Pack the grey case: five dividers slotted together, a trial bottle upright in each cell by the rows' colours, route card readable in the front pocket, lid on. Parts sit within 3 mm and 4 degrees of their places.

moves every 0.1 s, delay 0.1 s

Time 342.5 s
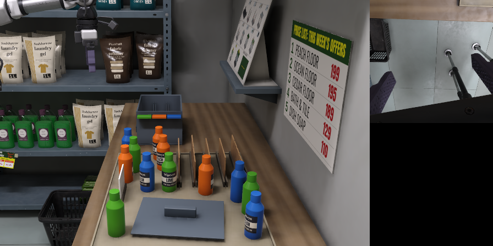C519 R419569587500600500529500404110e332528575

hold
Re501506503
Re503516508
Re505522511
Re504519509
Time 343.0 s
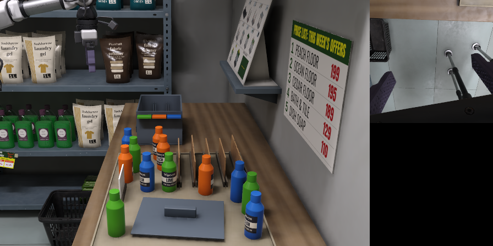C519 R419569587500600500529500404110e332532577

hold
hold
B500501499
B504505493
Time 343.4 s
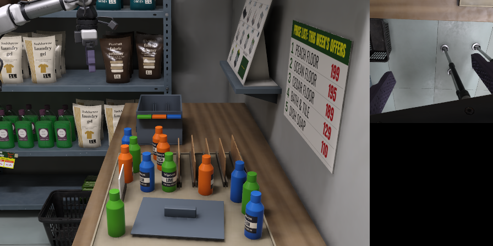C519 R419569587500600500529500404110e333536579

B511513482
B519521470
B526528461
B530533455
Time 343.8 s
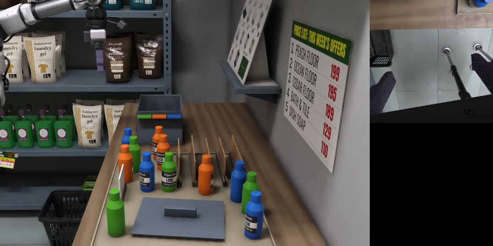C519 R429569588500600500523500403110e341536584

B531534452
B530533453
B527529458
B521523467
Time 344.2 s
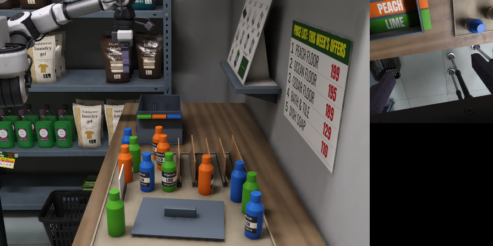C519 R453569587500600500509500400110e364536595

B513515478
B505507490
hold
hold
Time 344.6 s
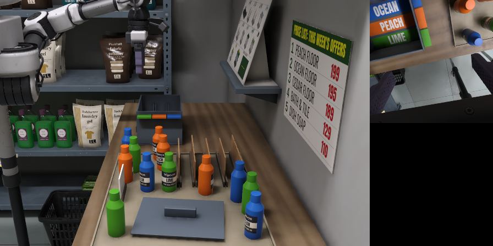C519 R462569585500600500503500400110e377536600

hold
hold
hold
hold
R503500497500503500460
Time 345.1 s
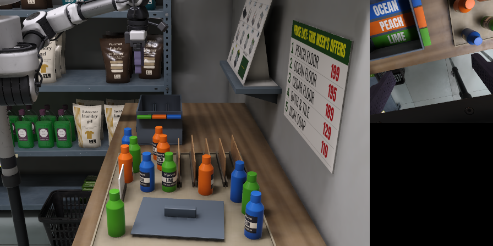C519 R461569585500600500503500400110e376536600

R507500493500506500460
R511500487500511500460
R515500483500516500500
R518500481500518500460
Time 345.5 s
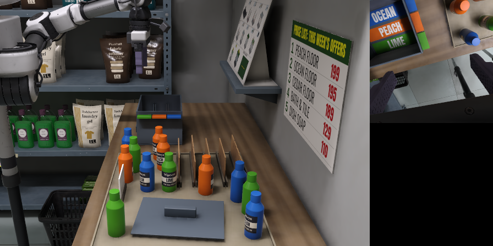C519 R464569582500600500494500400099e380537600

R519500480500518500460e523497499
R519500479500518500460e519486495
R518500479500519500460e518485494
R518500480500519500466e521494496
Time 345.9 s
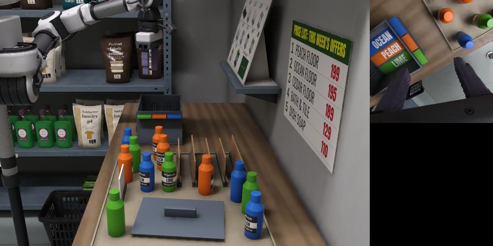C519 R472569573500600500467500406056e389535599

R519500480500518500500e525501497
R519500480500518500500e526503497
R518500479500519500500e525502496
R518500479500519499500e525502495
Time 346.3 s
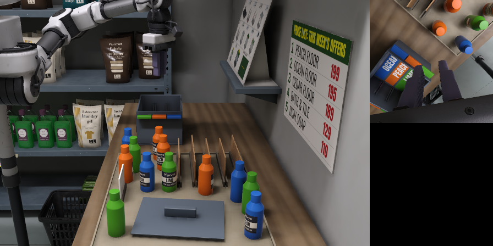C519 R480569565499600500441500419022e400534598

R519501480500518499500e525504495
R519503480500518500500e526504494
R519505480500519500500e526505493
R518508480500519500500e525506493
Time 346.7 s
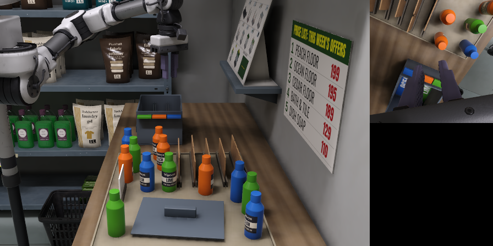C519 R488569556500600500421500439022e411535595

R518511480500518500500e524508493
R519516479500518500500e523510493
R519522479500519500500e523513493
R519530480500519500500e522517494
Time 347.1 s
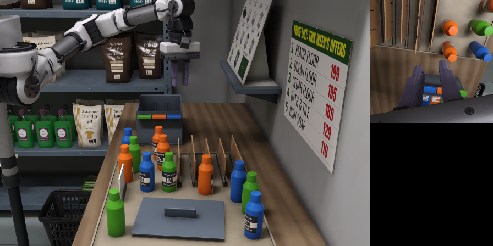C519 R497574547500600500407500463022e422538592

R518538481500517499500e521521494
R515546484500514499500e517524496
R511550488500511500500e513526498
R507551492500508500500e508526500
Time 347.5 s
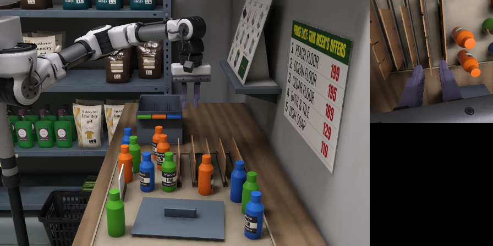C519 R504591539500600501401500488022e432547589

R504549495499505500500e503525502
R502537498
R501524499500501499500
R500512499
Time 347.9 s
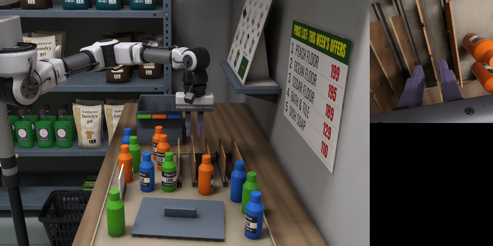C519 R506611536499600500400499497022e434557589

hold
hold
hold
R500506501500499500500
